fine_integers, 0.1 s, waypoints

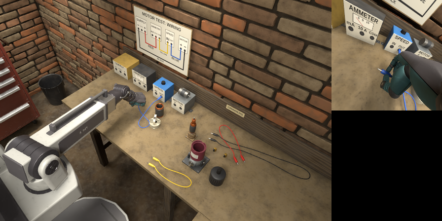R 661 166 894, 0 18 -98, 98 -21 -4, 0, tips 18 36 103, 19 58 104, 6 34 81, -8 30 73, -17 31 65. Base. Camera 23 -653 1957, 50 46 -74, 69 -73 1
66126,16553,89360,-23377,-18744,-1692,0,1775,3636,10344,1914,5780,10366,648,3397,8107,-821,2983,7343,-1682,3122,6478,0,0,0

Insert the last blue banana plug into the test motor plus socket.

67677,11385,93538,-26260,-13390,-1456,53,1780,3930,10142,1983,5295,10095,649,3241,7579,-814,2847,6826,-1573,3077,6036,17,9,1
